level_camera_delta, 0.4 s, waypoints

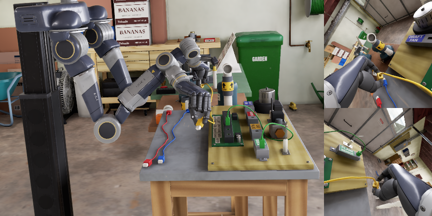R 102 417 1470, 2 93 -36, 73 -26 -63, 8, tips 15 30 124, 16 60 126, 7 45 63, -10 43 56, -22 41 51. L 145 419 2032, -11 96 25, -51 16 -85, 7, tips 15 -31 124, 16 -62 125, 7 -45 63, -10 -43 56, -22 -42 51. Base. Camera 556, -1 24 97, 100 5 0

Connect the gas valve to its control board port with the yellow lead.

R551468524529525468492t500508498i501492498r500500500l500500500 L514467453482484463493t500493498i501507498m500500500r500501500l501501500 B500500500
